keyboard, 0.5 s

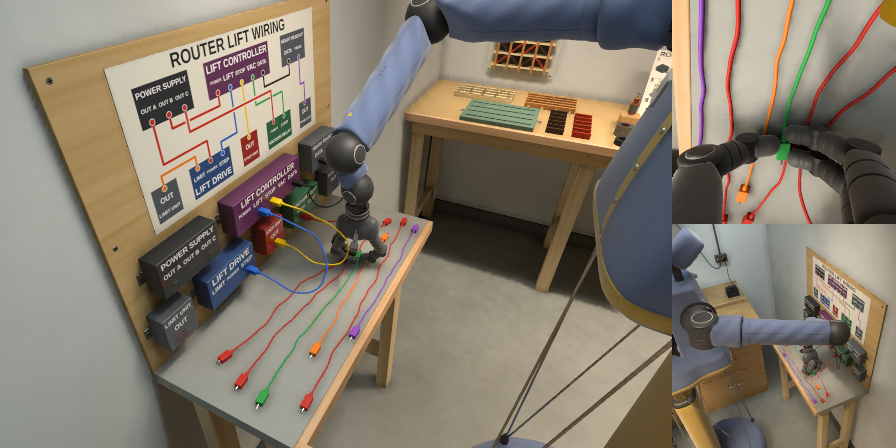R 57 761 902, 4 98 21, -98 -1 21, 6, tips 0 -16 159, 15 10 160, -15 15 160. Base. Camera 768, 0 58 81, 100 0 0

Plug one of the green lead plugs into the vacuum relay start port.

> r15 x6 thumb 0 0 1
